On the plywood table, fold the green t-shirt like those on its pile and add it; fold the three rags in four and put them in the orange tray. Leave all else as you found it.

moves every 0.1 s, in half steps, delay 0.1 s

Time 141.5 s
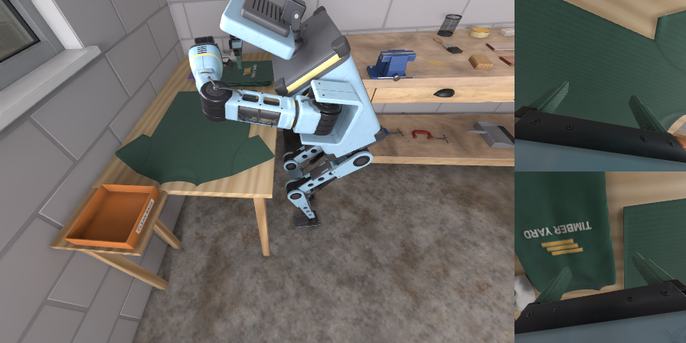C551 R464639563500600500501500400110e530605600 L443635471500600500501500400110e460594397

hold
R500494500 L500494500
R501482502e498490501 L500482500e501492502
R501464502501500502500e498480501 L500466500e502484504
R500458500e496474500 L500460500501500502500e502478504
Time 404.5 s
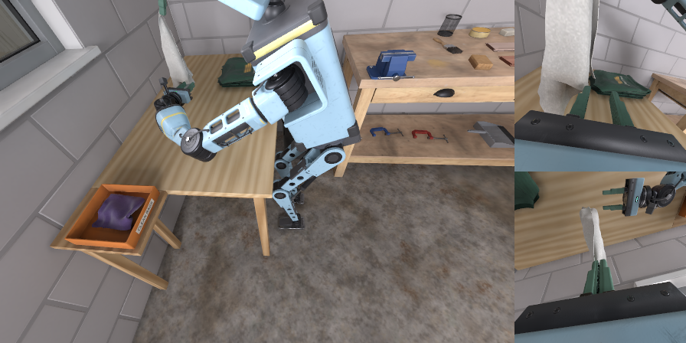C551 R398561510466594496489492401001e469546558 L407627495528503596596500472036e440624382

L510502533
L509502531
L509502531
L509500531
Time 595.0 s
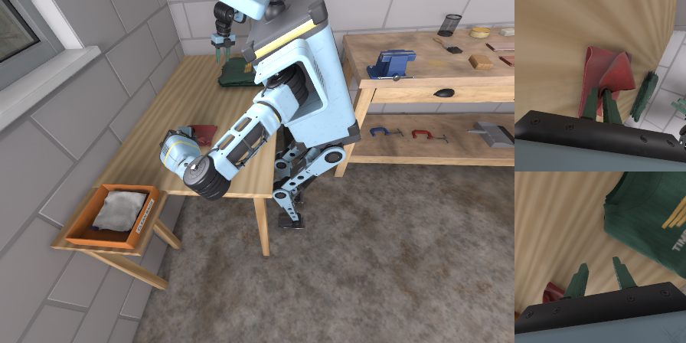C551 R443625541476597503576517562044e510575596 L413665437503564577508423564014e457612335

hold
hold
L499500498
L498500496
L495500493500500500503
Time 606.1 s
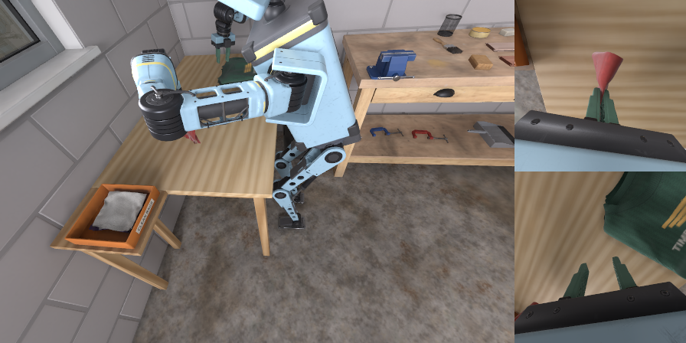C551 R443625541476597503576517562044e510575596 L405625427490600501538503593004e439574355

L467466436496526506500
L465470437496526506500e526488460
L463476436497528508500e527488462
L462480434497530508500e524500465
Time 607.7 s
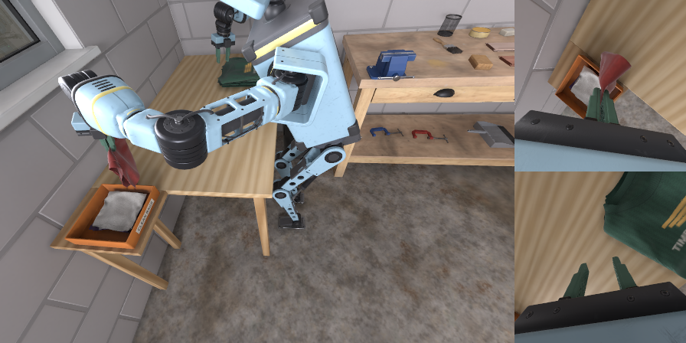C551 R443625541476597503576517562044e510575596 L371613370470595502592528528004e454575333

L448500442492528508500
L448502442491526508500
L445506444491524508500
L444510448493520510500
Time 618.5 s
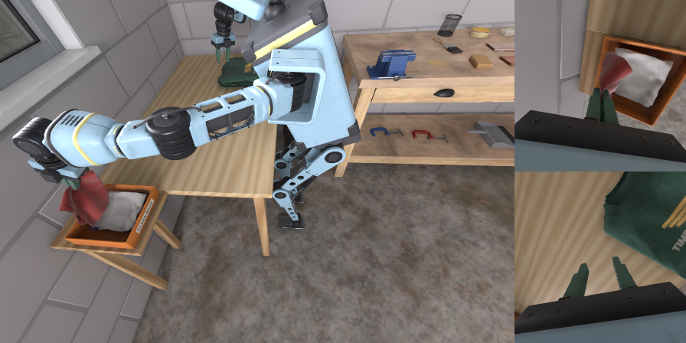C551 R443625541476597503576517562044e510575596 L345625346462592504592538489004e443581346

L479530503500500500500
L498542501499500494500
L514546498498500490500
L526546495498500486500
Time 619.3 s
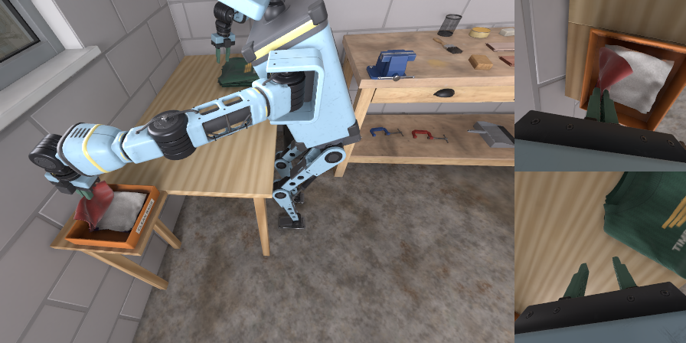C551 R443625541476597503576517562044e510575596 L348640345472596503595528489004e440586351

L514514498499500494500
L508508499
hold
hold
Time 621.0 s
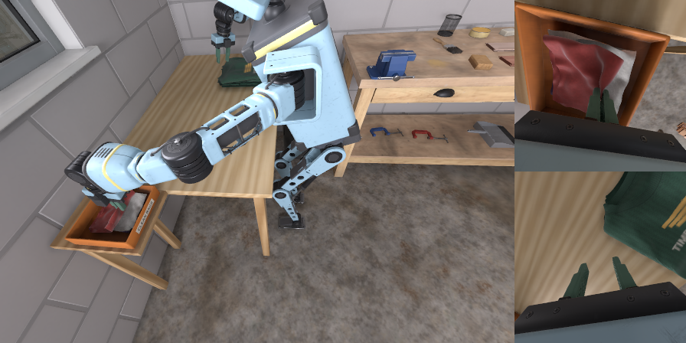C551 R443625541476597503576517562044e510575596 L368657343488599501599513489004e451592336

L508508499
hold
L500500500
hold
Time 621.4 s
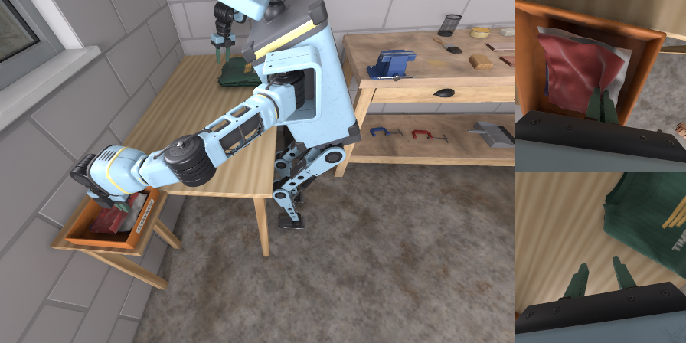C551 R443625541476597503576517562044e510575596 L370659343488599501599512489004e452592334

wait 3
L500500500501500502500
L500502500501500506500
L500504500500500511500
L500506500501500513500
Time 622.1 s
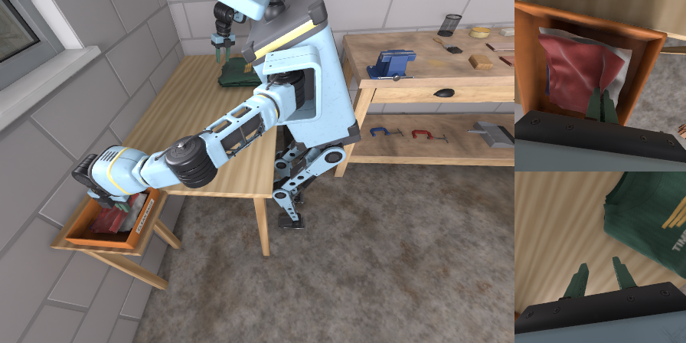C551 R443625541476597503576517562044e510575596 L370659343485599502598515489004e453592333

L498504501503500512500
L498504501503500512500
L500502500501502508500
L502502499501500506500
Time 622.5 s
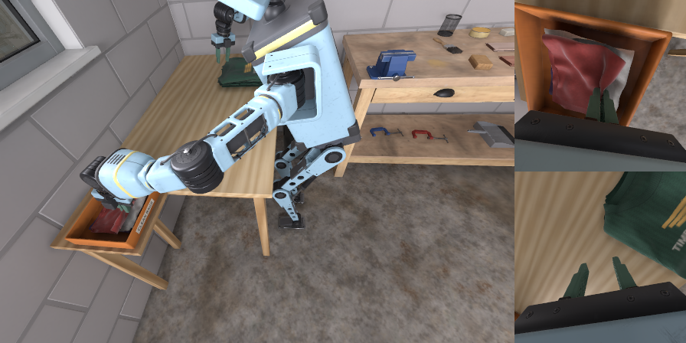C551 R443625541476597503576517562044e510575596 L370660343476597503596524489004e457593329

hold
hold
hold
L498500501500502500510
hold
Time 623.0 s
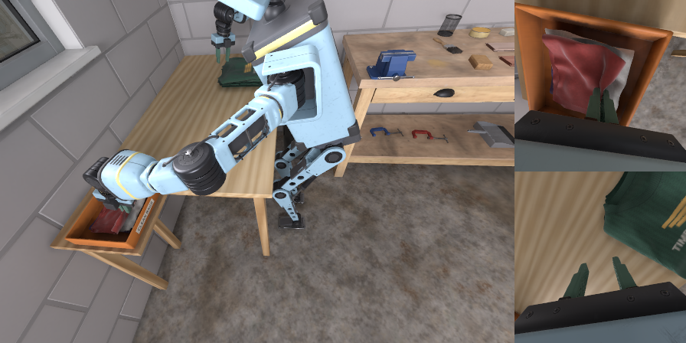C551 R443625541476597503576517562044e510575596 L370660343474597503596526489004e459593328

L500500500500500500500
hold
L500500500500500500506
L502500499
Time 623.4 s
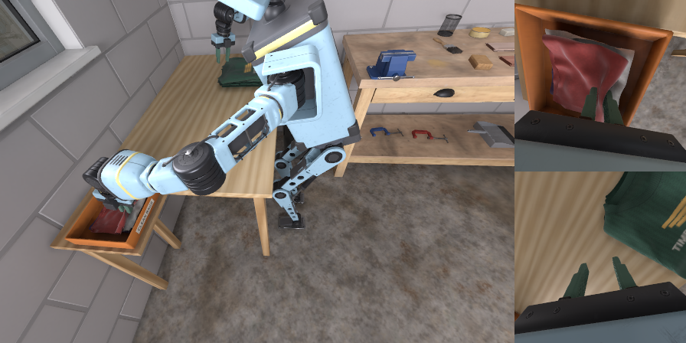C551 R443625541476597503576517562044e510575596 L370660343474597503596526489014e458593328

L504498500
hold
hold
L499500498
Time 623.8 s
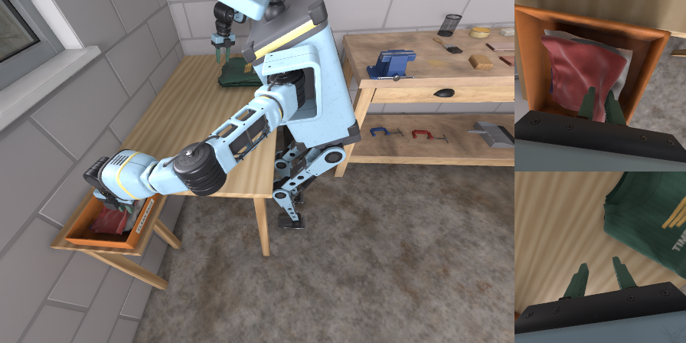C551 R443625541476597503576517562044e510575596 L370660343474597503596526489020e459593328

hold
hold
L506494499
L514488498500500500503
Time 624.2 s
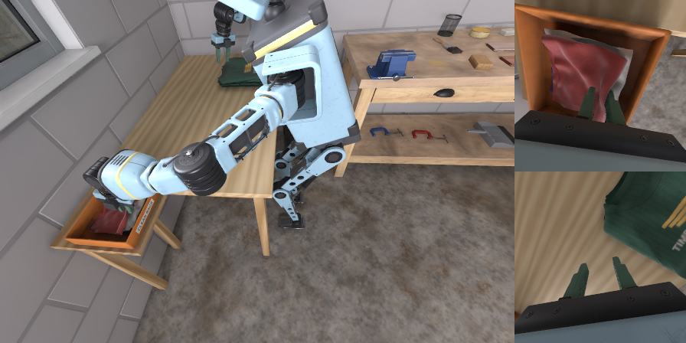C551 R443625541476597503576517562044e510575596 L370660343474597503596526489020e459593328

L519478498
L522470499499500498500
L521466497
L516464497499500498500
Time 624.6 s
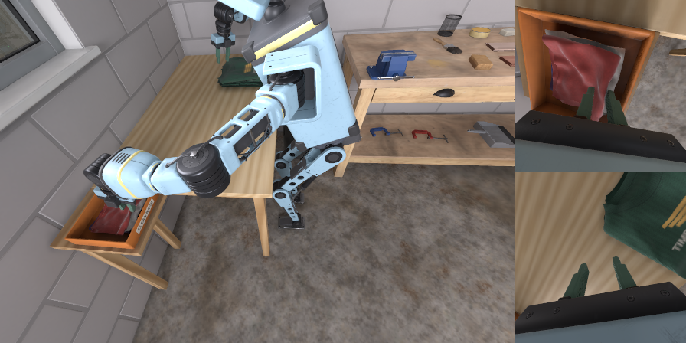C551 R443625541476597503576517562044e510575596 L374655342474597503596526489023e462591325

L514464498500500496500
L514466498500500496503
L513468499
L513474499499500498500e510484493
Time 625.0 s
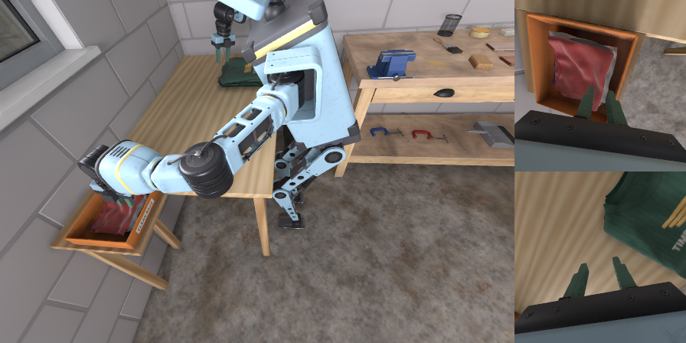C551 R443625541476597503576517562044e510575596 L377648342476597503596524488025e465588323

L508480499
L504486498
L502494499
L500496500
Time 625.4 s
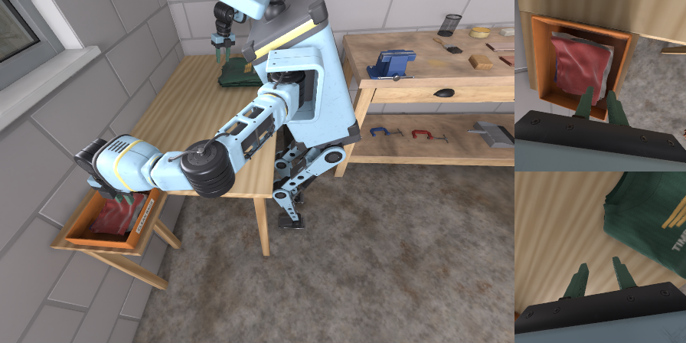C551 R443625541476597503576517562044e510575596 L379643342477597503597523488026e466586322

hold
hold
L503488503500500500505
L509472505500500500514
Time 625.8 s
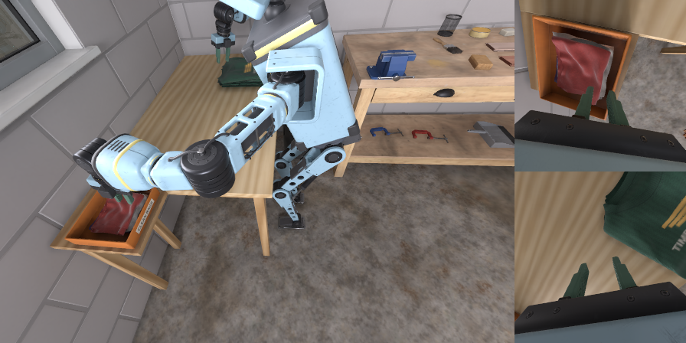C551 R443625541476597503576517562044e510575596 L379643342477597503597523488026e466586322

L517456508
L522448510501500502508
L526446515
L531448517501500502506
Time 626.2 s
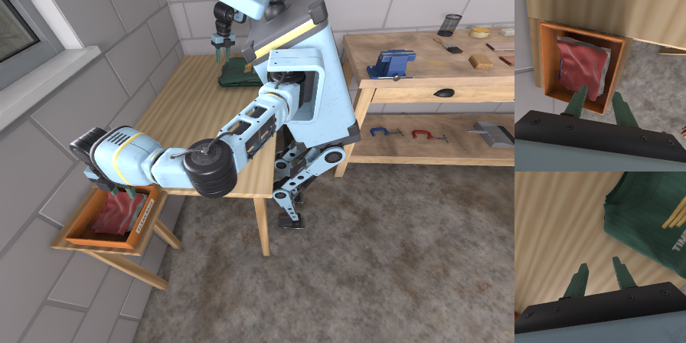C551 R443625541476597503576517562044e510575596 L383634343477597503596524488048e469584320

L535452520
L535458520500498500504
L533464520
L530472518
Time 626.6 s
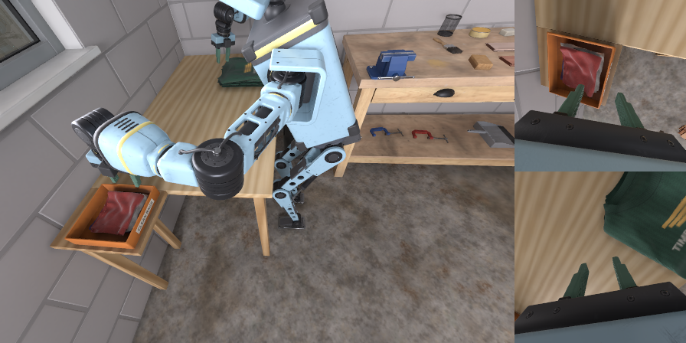C551 R443625541476597503576517562044e510575596 L390624347475597503596525489058e474582317

L524480516
L518488512
L509494505
L503498501500500500503
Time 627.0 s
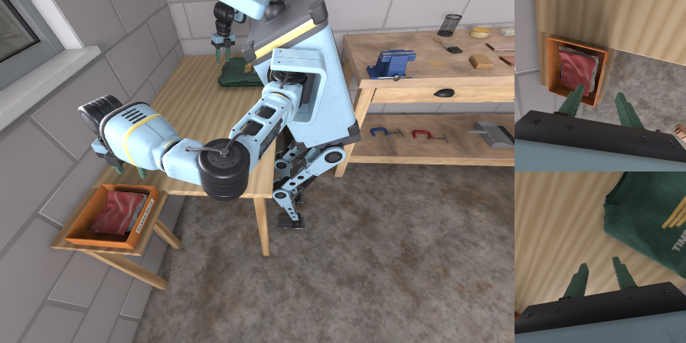C551 R443625541476597503576517562044e510575596 L395619350476597503596525489058e476581316

hold
hold
hold
hold
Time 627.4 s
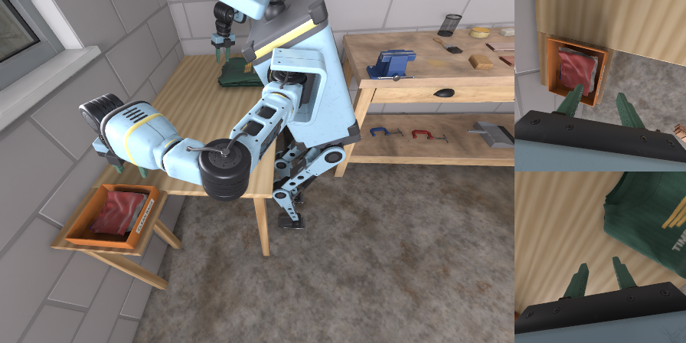C551 R443625541476597503576517562044e510575596 L396619350475597503596525489061e477581316

hold
hold
hold
hold
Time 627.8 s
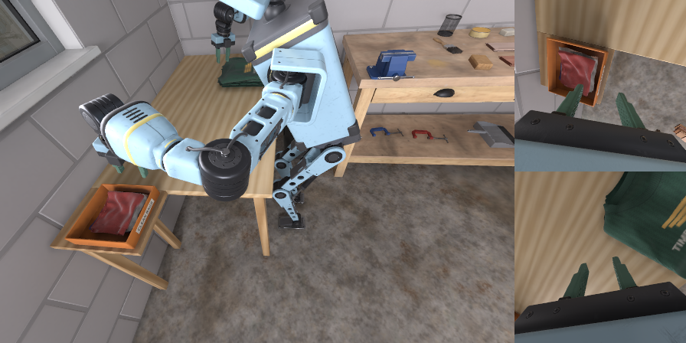C551 R443625541476597503576517562044e510575596 L396619350476597503596525489061e477581316

hold
hold
hold
hold
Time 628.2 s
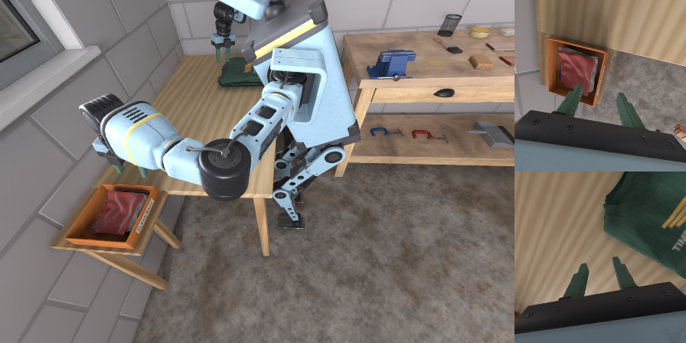C551 R443625541476597503576517562044e510575596 L396619350476597503596525489061e477581316

done
